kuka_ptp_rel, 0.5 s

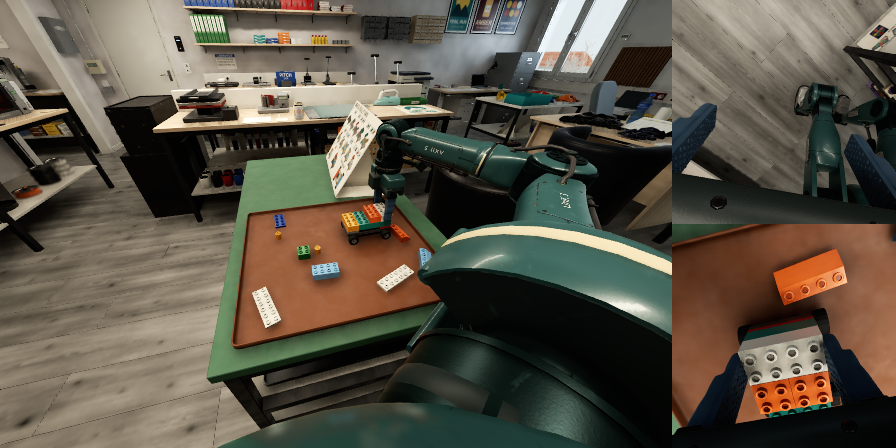R joints 83 86 -80 90 -90 94 -56, 390 -530 940, 0 0 -100, -87 49 0, 62. L joints 135 89 -110 137 108 -106 50, 270 334 1022, 1 -1 -100, 1 -100 1, 110. Torso joints 355. Base. Head -44 37. Camera 90 -57 1297, 58 -55 -60, -69 -72 0

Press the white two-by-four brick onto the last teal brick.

R: PTP_REL {A1 1.45, A2 0.67, A3 1.81, A4 1.48, A5 -0.42, A6 2.50, A7 0.62}
R: GRIP(72.4)
L: PTP_REL {A1 0.06, A2 0.87, A3 0.04, A4 0.22, A5 -0.26, A6 -0.26, A7 -0.48}
